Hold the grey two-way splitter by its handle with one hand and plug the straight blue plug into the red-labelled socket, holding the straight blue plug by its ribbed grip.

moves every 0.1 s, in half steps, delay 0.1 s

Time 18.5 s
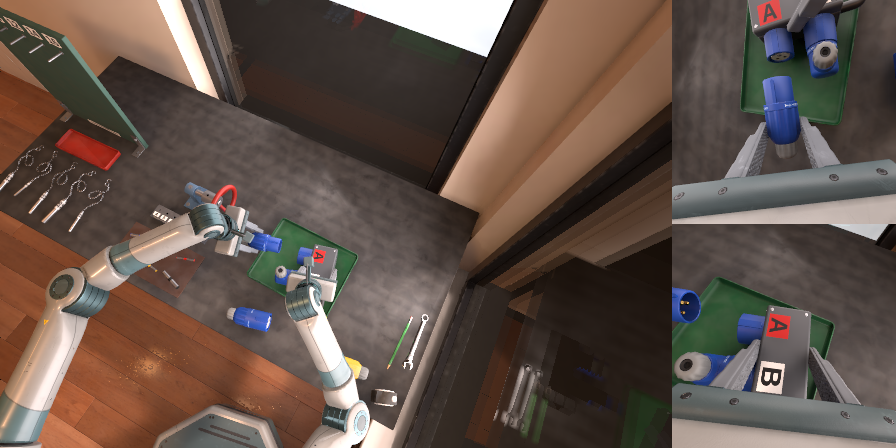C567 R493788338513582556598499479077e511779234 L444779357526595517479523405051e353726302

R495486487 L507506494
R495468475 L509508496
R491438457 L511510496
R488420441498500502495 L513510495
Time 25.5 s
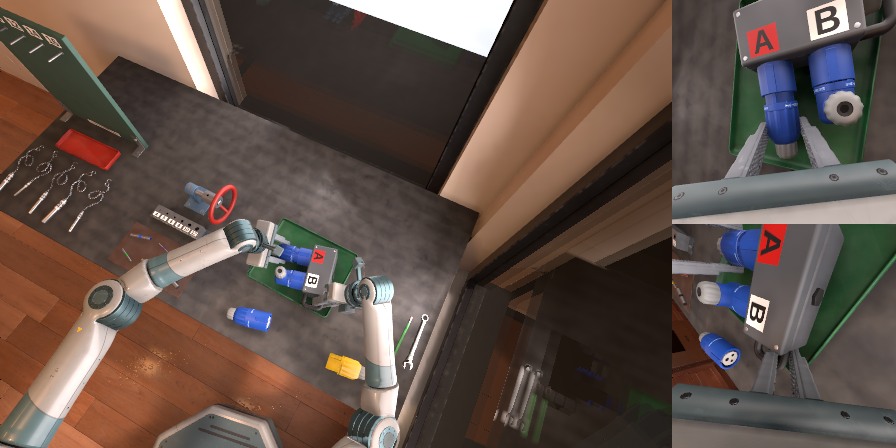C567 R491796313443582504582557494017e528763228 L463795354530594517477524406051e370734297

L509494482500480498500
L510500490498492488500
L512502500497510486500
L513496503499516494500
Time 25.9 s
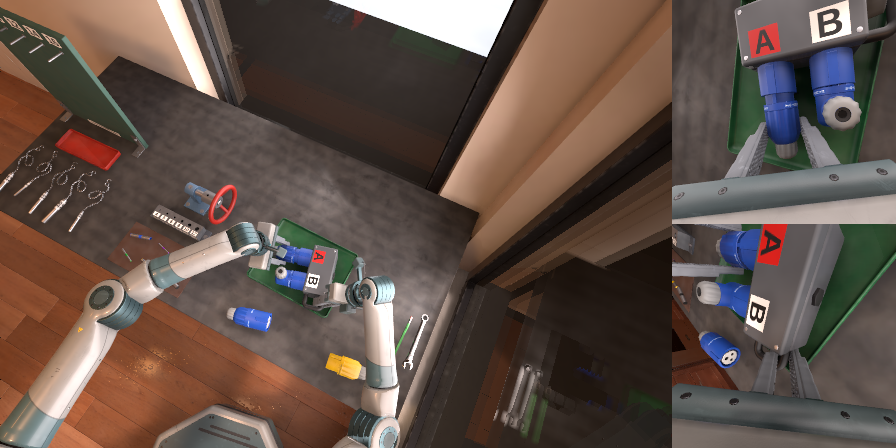C567 R491796313443582504582557495017e528763228 L463795353528594518481524405051e371734297

L512490500503510505500
L510490490503492505500
L509494482502480498500
L510500488498492488500
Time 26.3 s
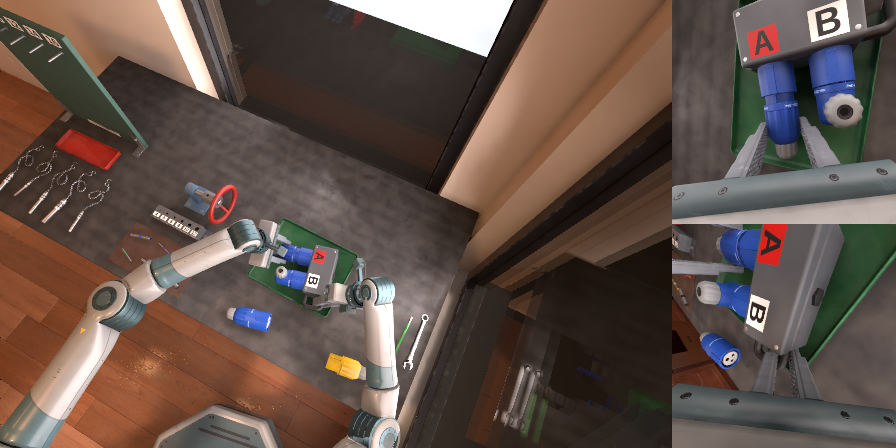C567 R491796313442581505581558494018e528764228 L464795353526595518478524405051e373733297

L512502500497510486500
L513496503499516494500
L512490500503510505500
L510490488503492504500e525486493
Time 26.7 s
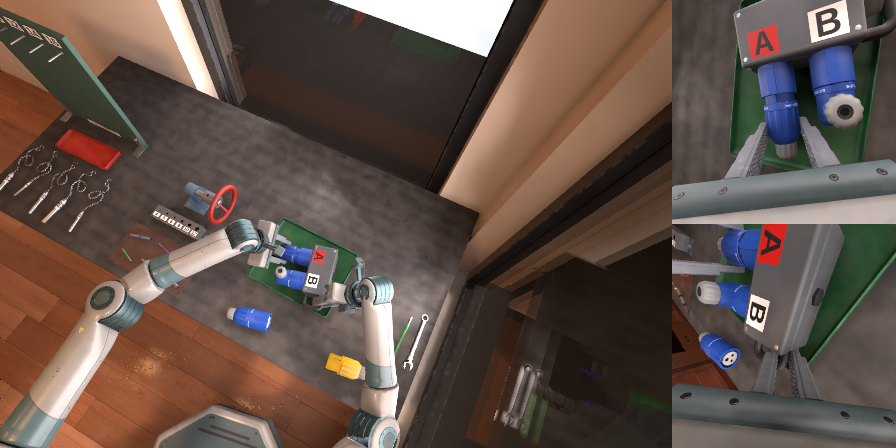C567 R491796313443582505582557494018e528763228 L464795354530594516477524406051e371735297

L509494482502480498500e502494500
L510500488498492488500
L512500500497510486500
L515494503499516494500
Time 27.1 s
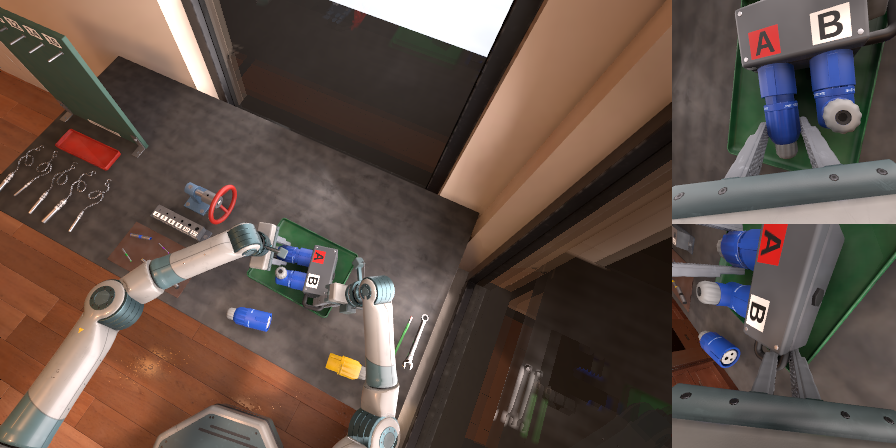C567 R491796313443582504582557495018e528763228 L464795353528594518482524405051e371733297

L514488499501510506500
L510490488503492504500
L508494480501482496500
L510500488500492488500
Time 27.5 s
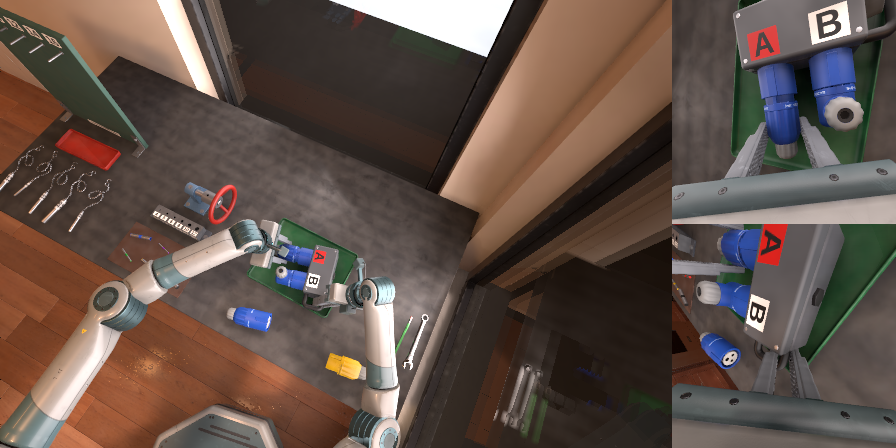C567 R491796313442581505581558494018e528764227 L465795353526595518479524405051e374733296

L512500500497510486500
L515496503499516494500
L514490499501510504500
L512490487501492504500
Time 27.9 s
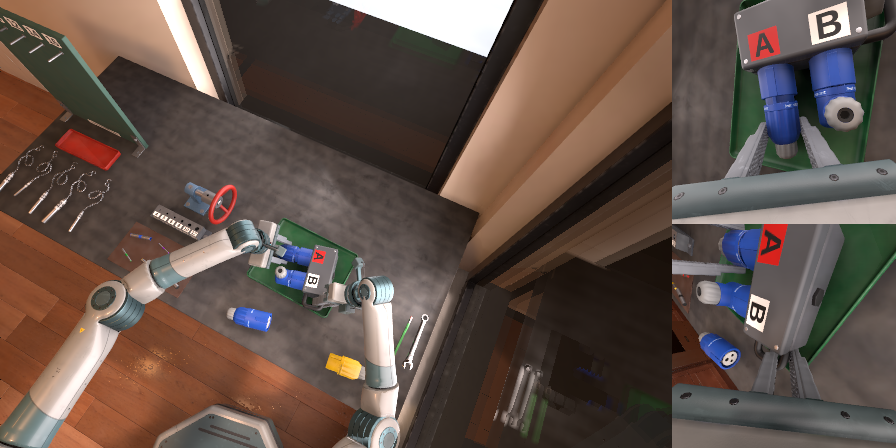C567 R491796313443582505582557494018e528763228 L465795354529594517477524406051e372734297

L508494480500480498500
L509496486500488492500
L509498496500502492500
L512496500499508494500
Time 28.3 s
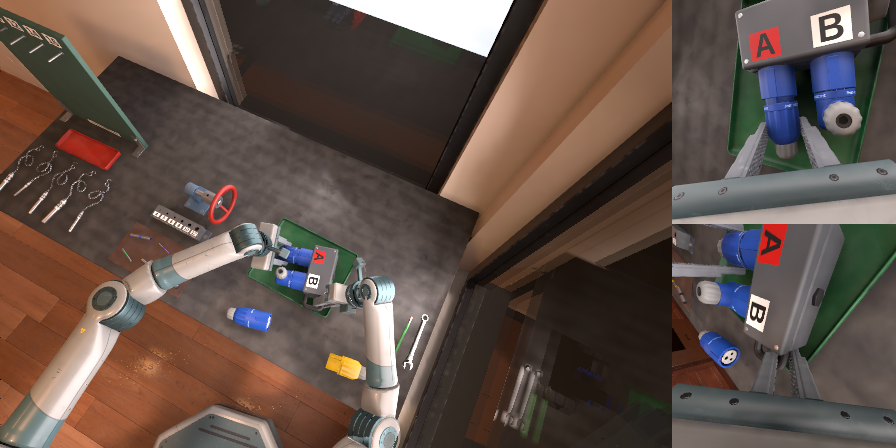C567 R491796313443582504582557495018e528763228 L465795353527595519482524405051e373733297

hold
hold
hold
hold
R482498493500478502500 L510494488501492496500
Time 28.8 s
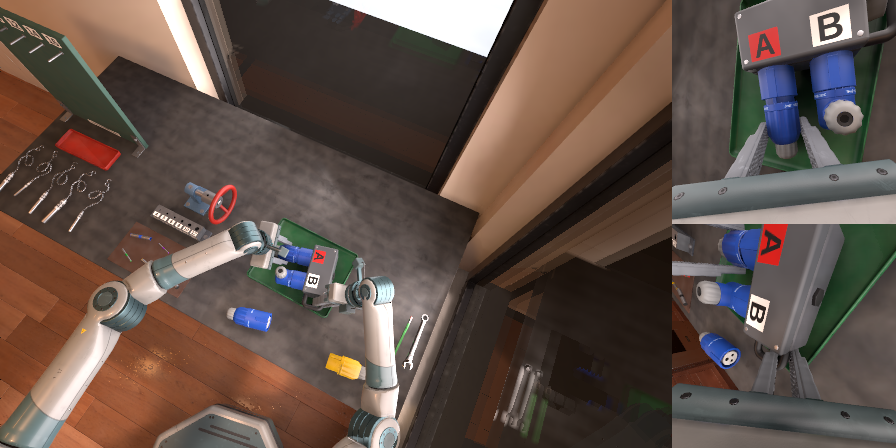C567 R491796313443582505582558494018e528763228 L465795353527595518480524405051e373734296

R482498493500474502500 L509496486501486494500
L513498491500498490500e500506502
L516498501498514488500e509506496
L517494505499518496500
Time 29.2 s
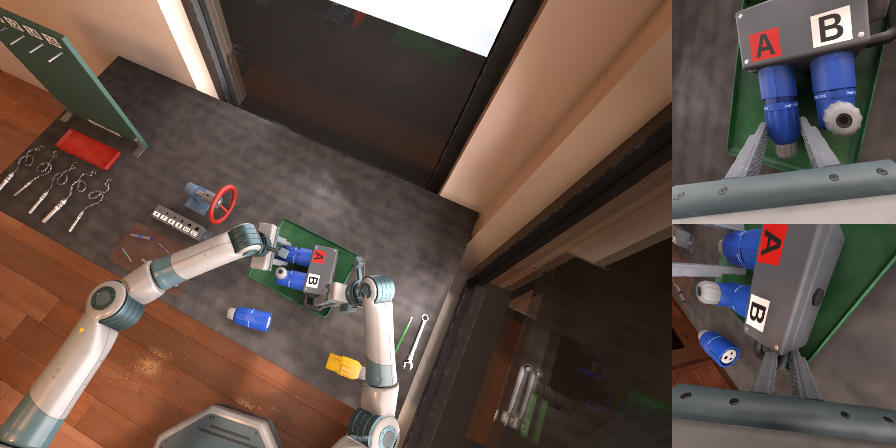C567 R492796313443582503582557496018e527763229 L465795353528594518482524404051e372734297

L514488499501510506500
L512490487503494504500
L510494480501482496500
R480498492 L512498487500494488500
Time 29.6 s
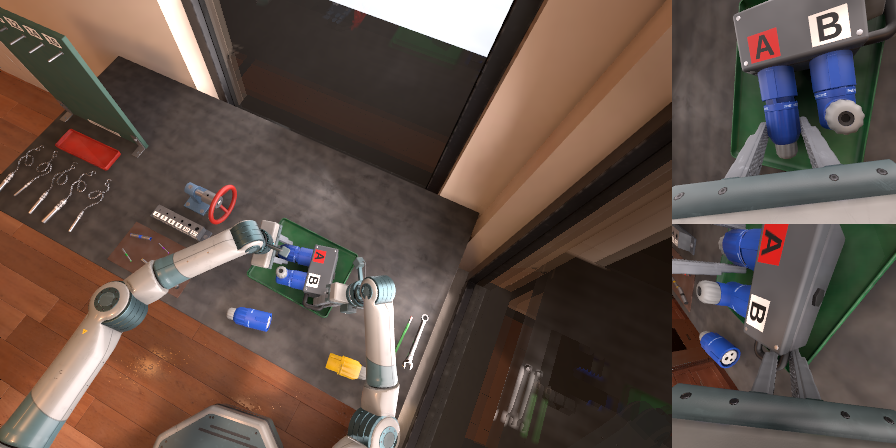C567 R492796313442581504581558496018e528763228 L465795353526595518479524405051e375732296

L514500499497510486500
L517494503499518494500
L516488499501510504500
L514490487503494504500
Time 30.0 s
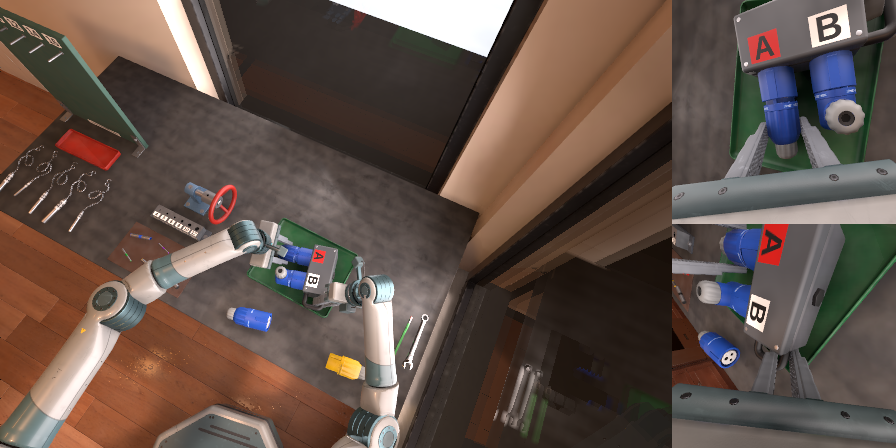C567 R491796313443582504582557495018e527763229 L465795354529594517478524405051e373734296

L511494482501482496500
L512500487500494488500
L514500499497510484500
L515494503499518494500
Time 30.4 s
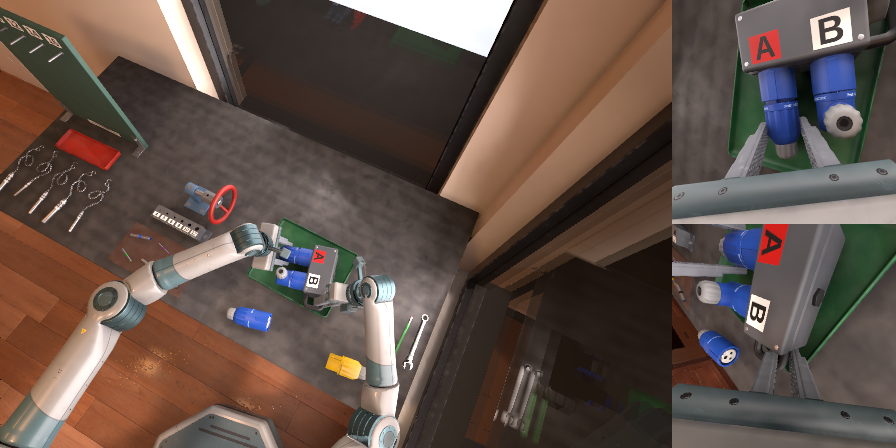C567 R492796313443582503582557496018e527763229 L465795353527594519482524405051e373733296

L514488499501510504500
L514490487503494504500
L511494482501482496500e504498501
L512500487500492488500e493504506
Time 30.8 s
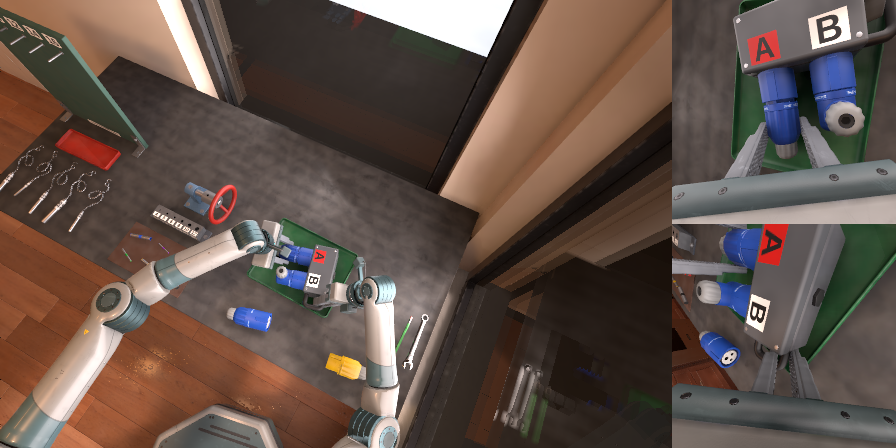C567 R492796313442581504581558496018e527763228 L466795353526595518479524405051e376733296

L514500499497510486500e500508498
L517494503499516494500
L514490499501510504500
L512490487503494504500
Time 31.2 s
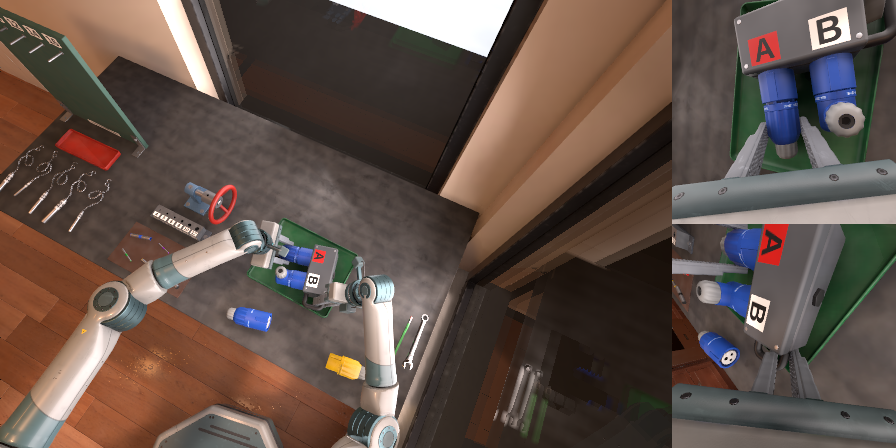C567 R492796313443582504582557495018e527763229 L466795353529594517478523405051e374733296

L510494480501482496500
L512498487500492488500
L516500499497510486500
L517494503499516494500
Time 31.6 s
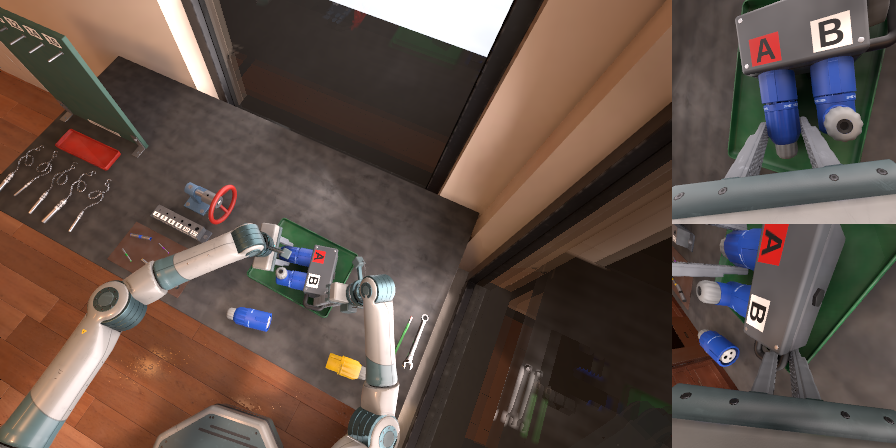C567 R492796313443582503582557496018e527763229 L466795352528594518482524405051e374732296

L516490499501510504500
L512490487503494504500
L511494482501482496500
L512498487500492488500
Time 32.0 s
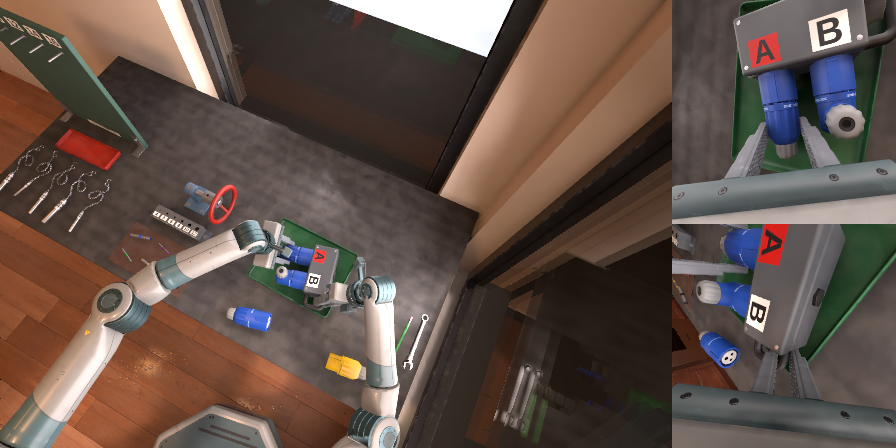C567 R492796313442581504581558496018e527763228 L467795353526595518479523405051e377732295

L514500499499510486500
L517496503499516494500
L516490499501510504500
L514490487503494504500
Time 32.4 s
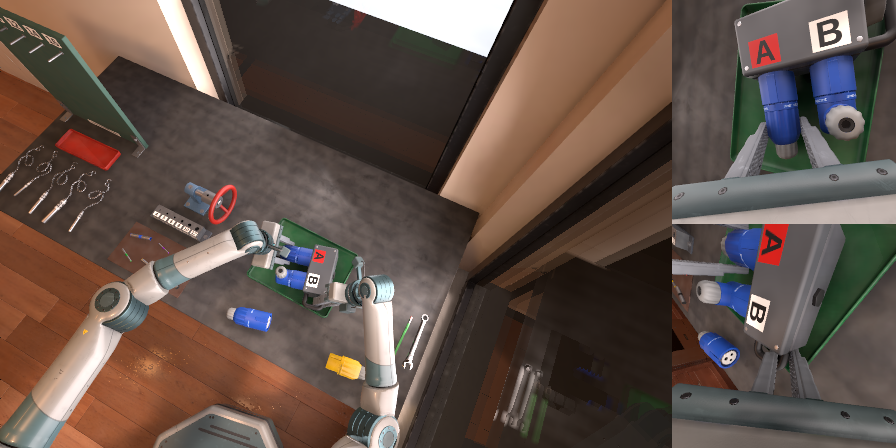C567 R491796314443582504582557495018e527763229 L467795353529594517478524405051e375733296

L510494480501482496500
L512498487500492488500
L516500499499510484500
L518498500500512490500
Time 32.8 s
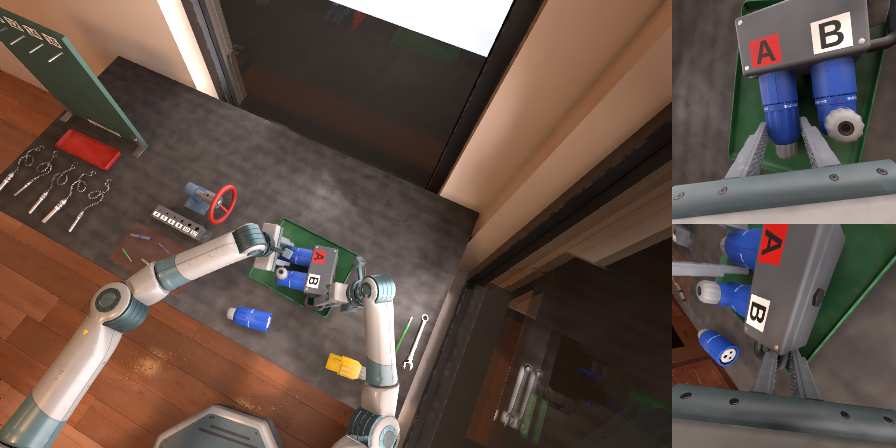C567 R492796313443582503582557496018e527763229 L467795352527595518482524405051e375733296

L515494495501504496500
hold
L513494491502500498500
hold
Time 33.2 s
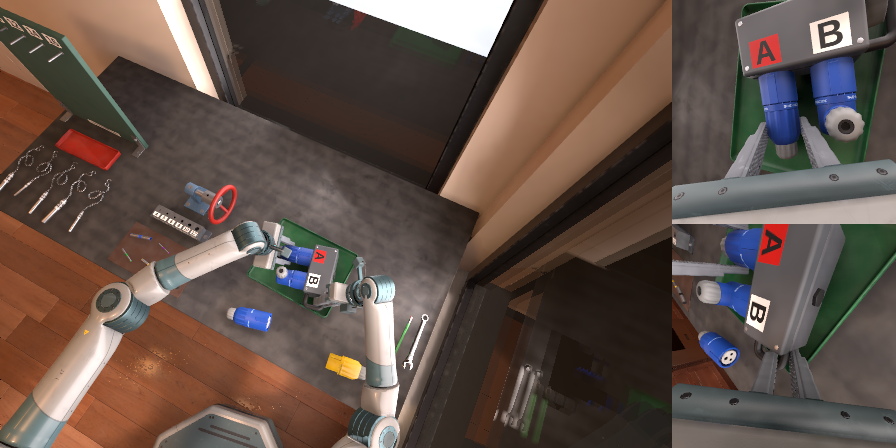C567 R492796313443582504582557495018e527763228 L467795353528594518480524405051e375733296

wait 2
R482498493498492502500 L507494493500500498500
R485498495498506502500 L501494494500500500500
R489498498498520500500 L495494495500498502500e509490496
R496498501500530500500 L489494498500498502500
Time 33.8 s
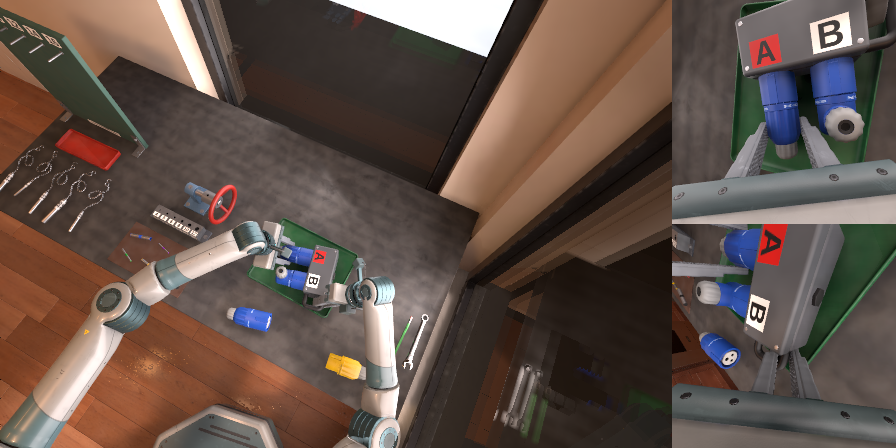C567 R491796313443582505581558493018e528764228 L467795353527595518478524405051e376733295

R500498500500526500500 L487494498500496502500
R500496500500516500500 L486494501
hold
hold
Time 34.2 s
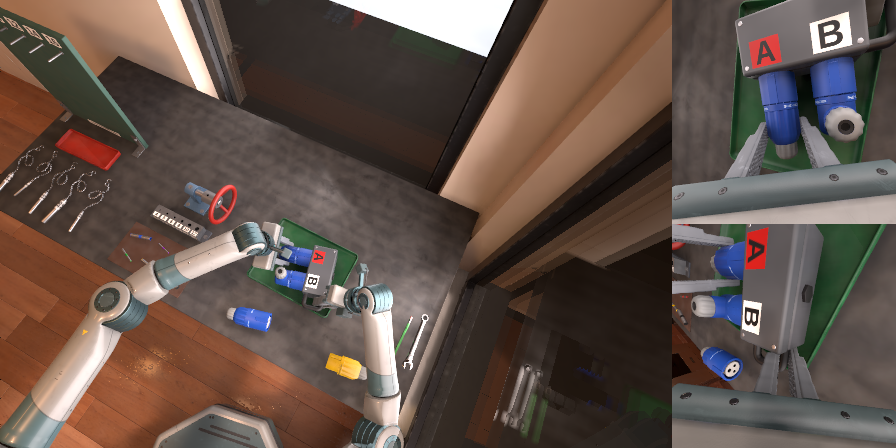C567 R491796314444582513580557481014e530766223 L466795352526595518479524405051e375732296

R502494498500500500500 L492496502
R501494496500498500500 L496496501
hold
hold
hold
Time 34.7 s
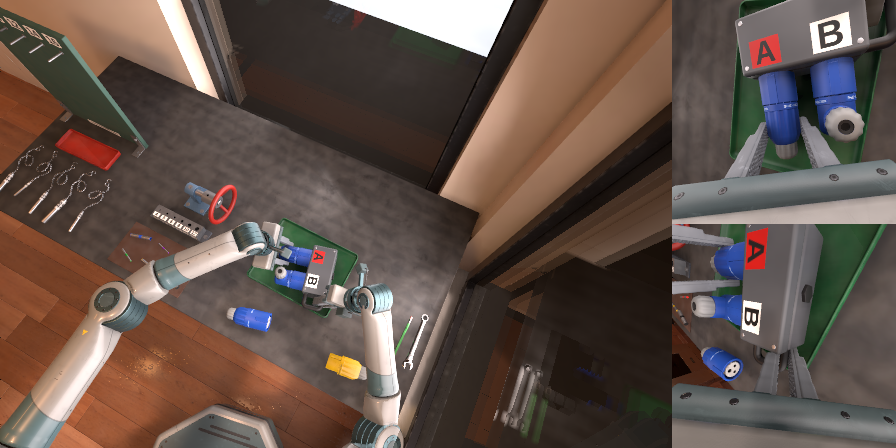C567 R491796314444582513580557481013e530766224 L466795353526595518479524405051e375732296

R499496496500498500514 L496496501500500500510
L496496501500500500508
hold
hold
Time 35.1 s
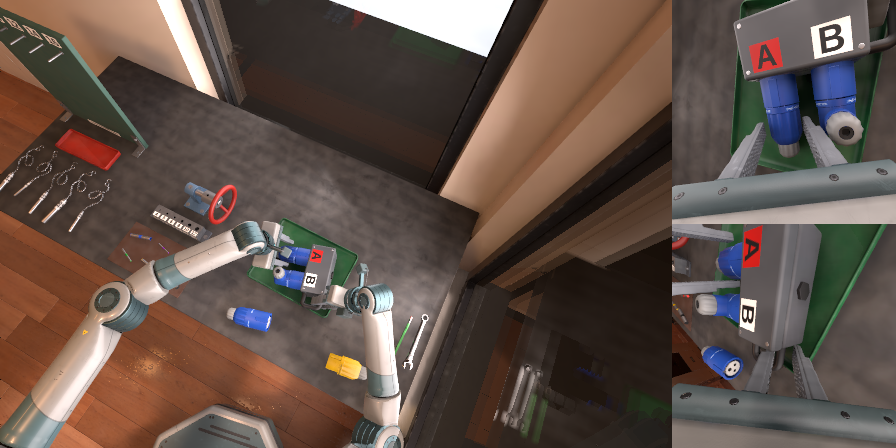C567 R491796313444582512580558482028e530766223 L466795353526595518479524405059e376731296

R504488497 L489492498
R513472493 L477480497
R530448488 L460460496500500500504
R545426483 L448438494
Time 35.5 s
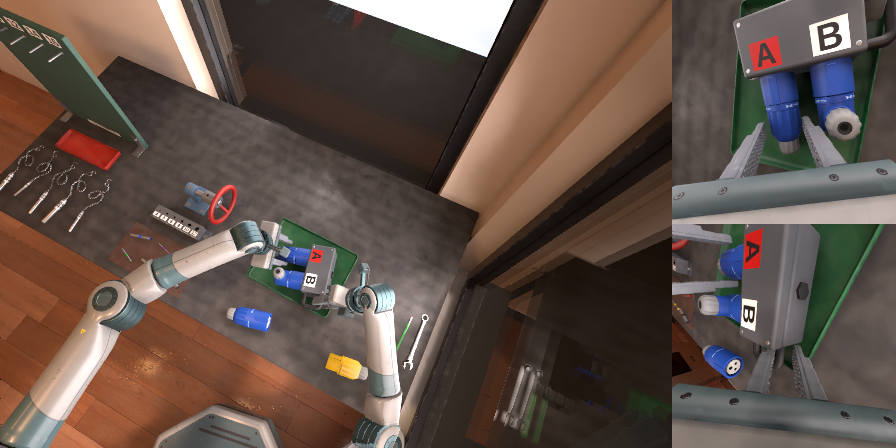C567 R493794313444582512580558482028e530765224 L464793353526595518479524405060e374731296

R551412481503500495500 L439420490500500500503
R548410486506502489500 L432408487
R530426498510504480512e512466500 L419406484e418454521
R505454513514506471500e511466502 L406416478e406460517
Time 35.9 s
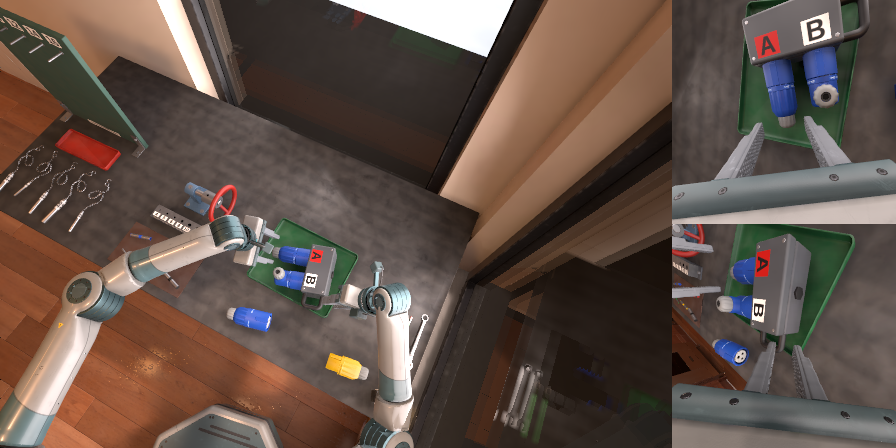C567 R501780311447584514582555482027e534758223 L455780351526595519479524405066e363726300

R483478526519506463524 L398432478e397468515
R472490532520506459500 L398448478
R470492533522508459511 L411460481
R470490533522508459500 L432470485
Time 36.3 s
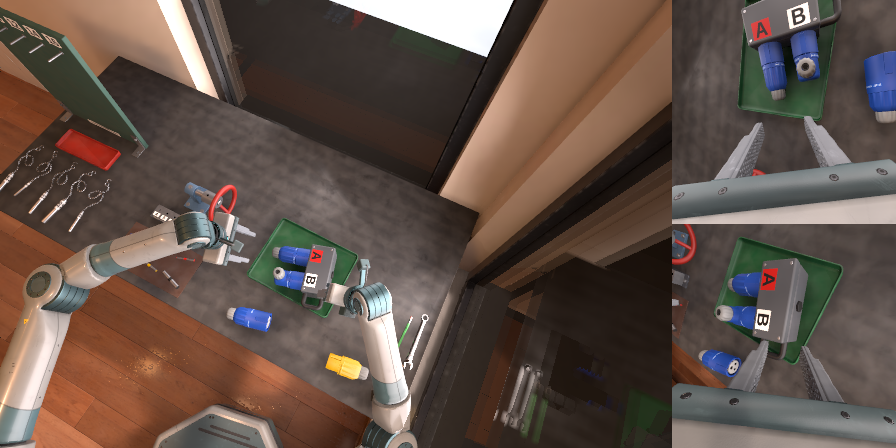C567 R499776315466591525591538484062e536754223 L438769348526595519480525405066e345720303

R470492533523508461511 L455480489
R468490533523508461500
R468490533525508460511
R468488533524508458500
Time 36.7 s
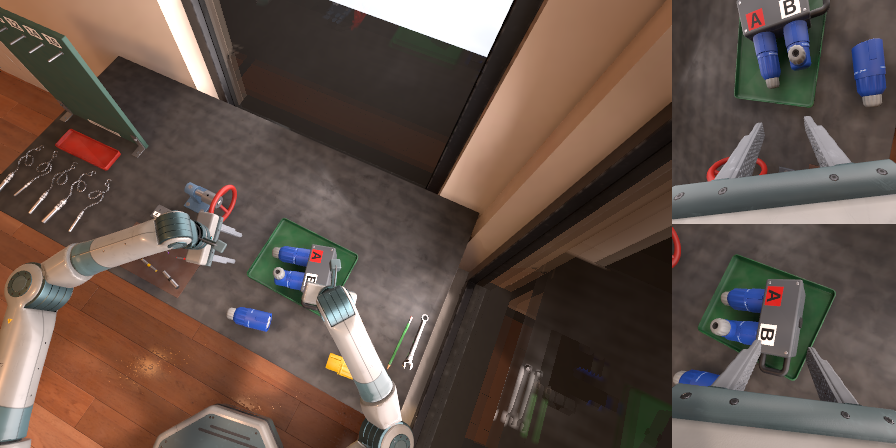C567 R494775321490592538597518483084e534753226 L431766347526595518479524405066e336718303

R471488530523506461510
R471486528521506463500
R476486523518506468503
R479488518513504475500
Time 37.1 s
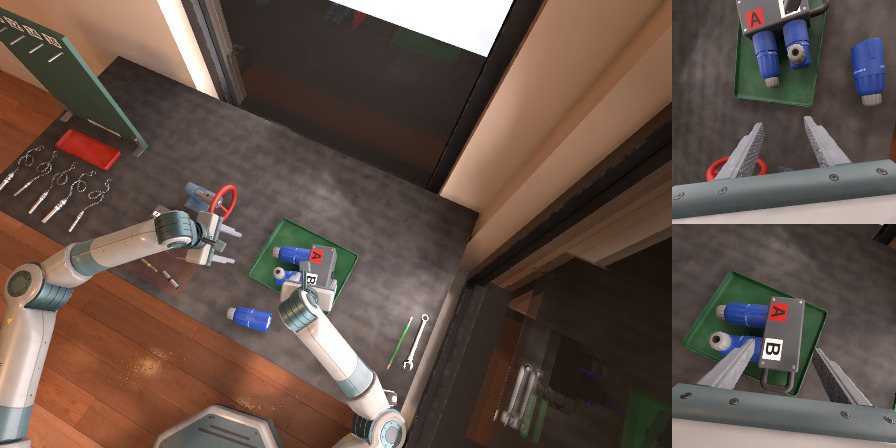C567 R490774326512586550598498480097e530752231 L431766347526595518479524405066e336718303

R488492511509504484500
R493496506
hold
hold
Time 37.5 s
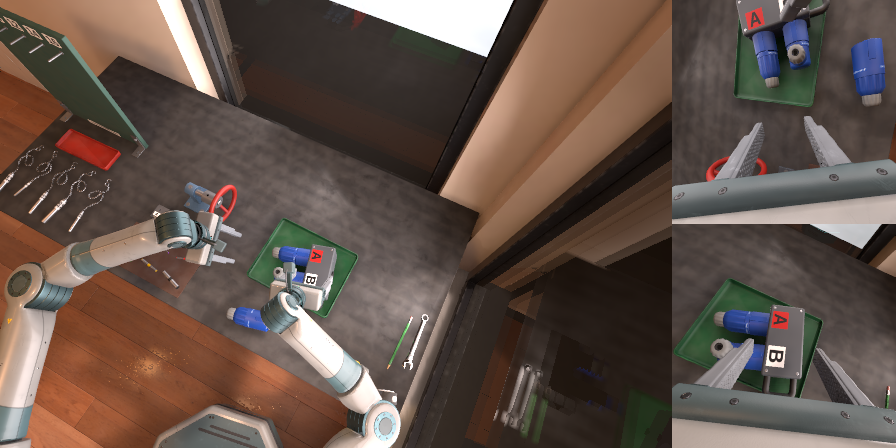C567 R488773328521582554597490478097e527752235 L431766347526595518479524405066e336718303

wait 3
R500500498
hold
hold
R500498498
hold
hold
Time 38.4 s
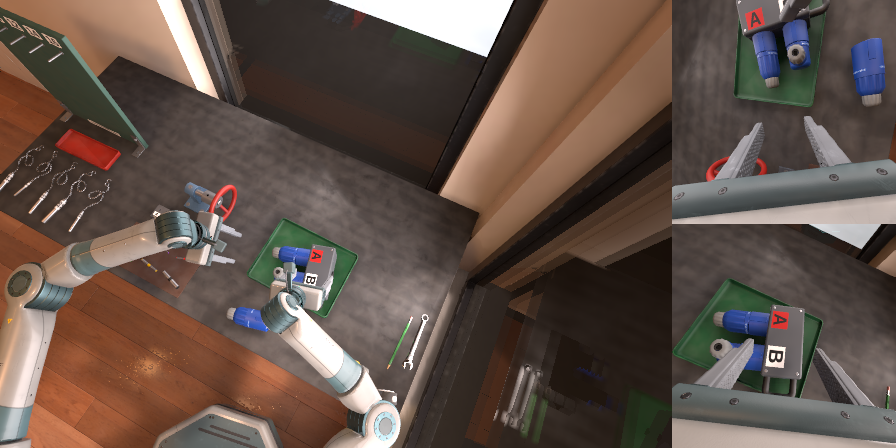C567 R488773328521582554597490478097e526752235 L431766347526595518479524405066e336718303

R501510506
R505522515500498498500
R509536523
R512544528
R512548530500498500500 L500498498
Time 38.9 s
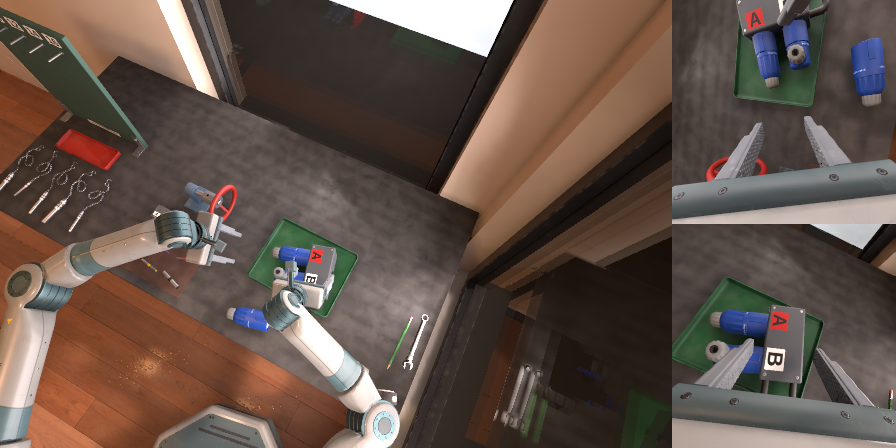C567 R489776331521582554597489479097e526753235 L431766347526595518479524405066e336718303

R513546532
R510540529
R509534523502498500500
hold
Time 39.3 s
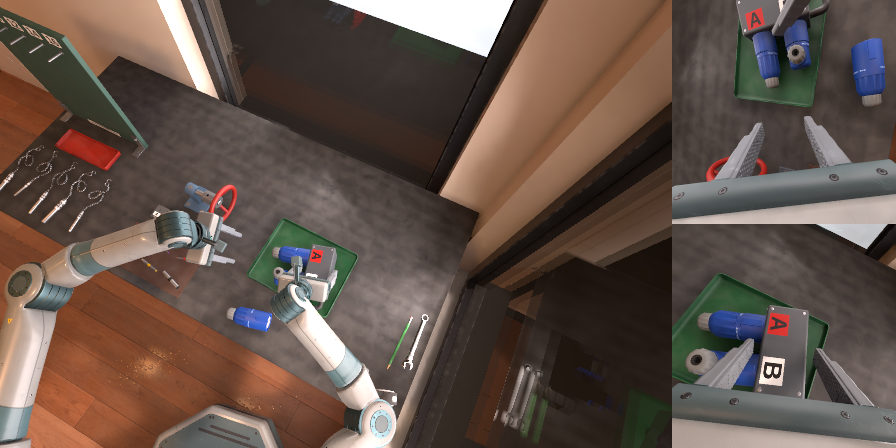C567 R491784336520582554597489479097e525757235 L431766347526595518479524405066e336718303

hold
R500500500
hold
R498498498500500500460
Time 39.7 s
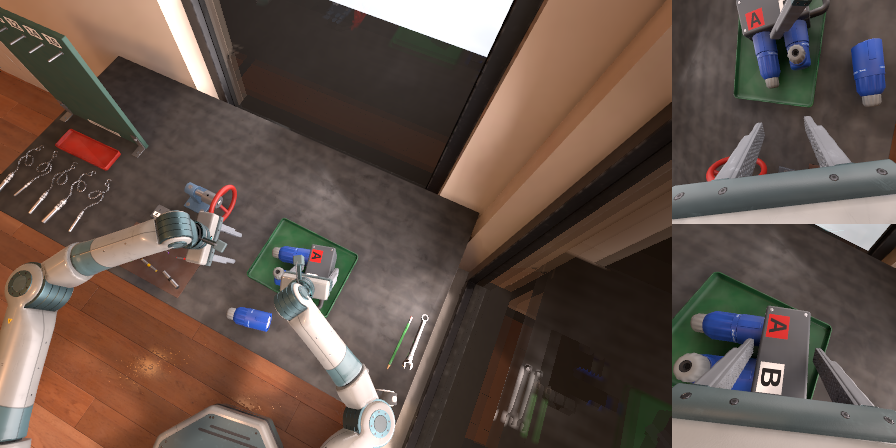C567 R492787338520581554597489480097e524758235 L431766347526595518479524405066e336718303

R498498498500500500460
R498498498500500500460
R498496498500500500490
R498496498500500500490
R498496498500500500490
hold
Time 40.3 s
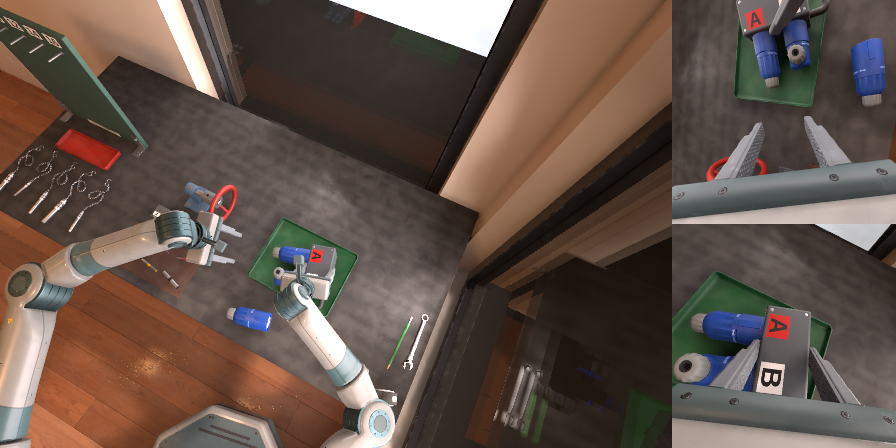C567 R492787338520581554597489480077e524758235 L431766347526595518479524405066e336718303

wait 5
R498494498
hold
hold
R498474498e498482509
R500454498e500472510
R518426496500504500500e506458509
R541416492502508502500e515458501
